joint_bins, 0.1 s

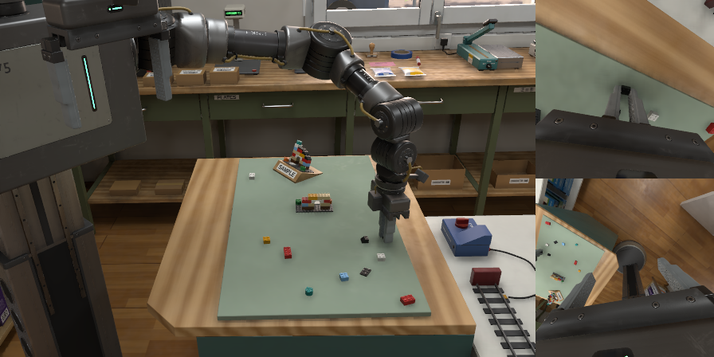R joints 153 0 -127 95 -46 60 -172, 455 -41 1362, 0 0 -100, 0 -100 0, 110. L joints 77 61 -104 76 -63 0 -19, 478 552 887, 0 0 -100, 83 -56 0, 15. Torso joints 848. Base. Camera 970 -316 1545, -63 63 -46, 72 70 -3

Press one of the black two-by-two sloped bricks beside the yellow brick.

128 128 128 128 128 128 128 255 130 129 129 131 126 127 129 16 128 128 128 128
